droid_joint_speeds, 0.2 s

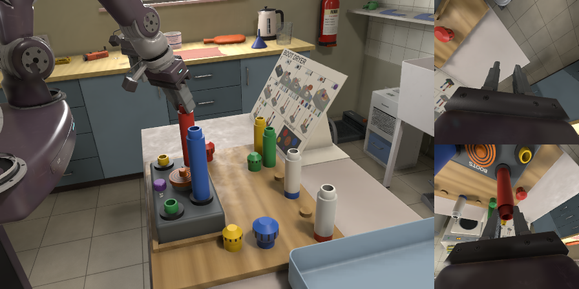R joints -37 14 20 108 -2 14 1, 409 76 255, 33 24 -92, -61 79 -1, 29. L joints 39 8 23 109 0 39 1, 316 399 253, 0 0 -100, -64 77 0, 30. Torso joints 804. Base. Camera 333 -693 538, 17 87 -46, 97 -23 -7

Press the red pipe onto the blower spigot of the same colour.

[-0.02, -0.11, -0.05, 0.04, -0.02, 0.11, 0.03, 0.80, 0.01, -0.02, 0.00, 0.02, 0.00, -0.01, -0.01, 0.68, 0.000, 0.000, 0.000, 0.00]
